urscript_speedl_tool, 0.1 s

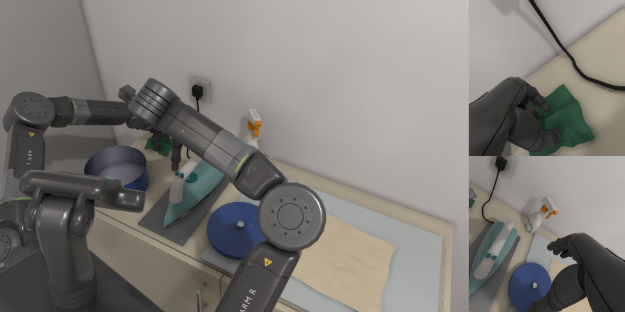R -77 539 596, 0 100 0, 58 0 81, 96, tips 15 -12 123, 21 106 124, 4 106 125, -13 107 122, -28 104 102. L -233 834 969, 0 100 1, -40 1 -92, 19, tips 15 -23 124, 15 -71 126, 6 -43 74, -10 -41 66, -21 -39 60. Camera 836, 3 68 74, 100 -4 0

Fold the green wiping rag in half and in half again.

speedl(in_tool([0.000, 0.000, 0.000, 0.00, 0.00, 0.00]), a=5) # right
rq_move(0) # right
set_thumb([0.000, 0.000, 0.000]) # right
set_index([0.000, 0.000, 0.000]) # right
set_middle([0.000, 0.000, 0.000]) # right
set_ring([0.000, 0.000, 0.000]) # right
set_little([0.000, 0.000, 0.000]) # right
speedl(in_tool([-0.001, 0.000, 0.000, 0.00, 0.00, 0.00]), a=5) # left
rq_move(221) # left
set_thumb([-0.001, -0.018, 0.000]) # left
set_index([0.000, 0.000, 0.000]) # left
set_middle([0.000, 0.000, 0.000]) # left
set_ring([0.000, 0.000, 0.000]) # left
set_little([0.000, 0.000, 0.000]) # left
